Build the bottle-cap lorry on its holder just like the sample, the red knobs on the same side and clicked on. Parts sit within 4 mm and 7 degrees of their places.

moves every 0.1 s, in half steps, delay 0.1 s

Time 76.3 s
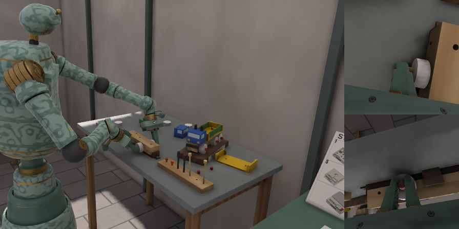C518 R460664588556570544438501578013e415622494 L485663610527591468422500437000e404595649

R492500493
R491502495e504496494
Re505496496
hold
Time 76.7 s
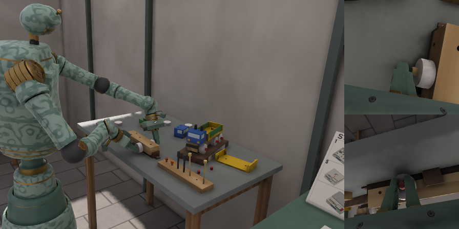C518 R459664588557569544438502578013e415622493 L486663611526591467422500437000e405595648

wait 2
R494502496
R496502497
hold
R496500497498500501513
hold
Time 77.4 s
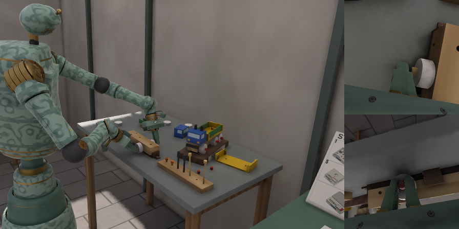C518 R459664588557569544438501578013e416621493 L486663611526591467422500437000e405595648

R497500499500500500500
R498502501
L500502500
hold
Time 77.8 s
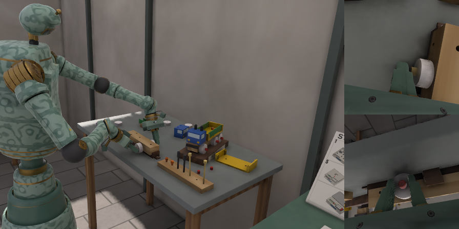C518 R459664587557570544438502578026e416621493 L486663610526591467422500437000e405595648

hold
hold
R490488494 L504488503
R482470486 L505470506
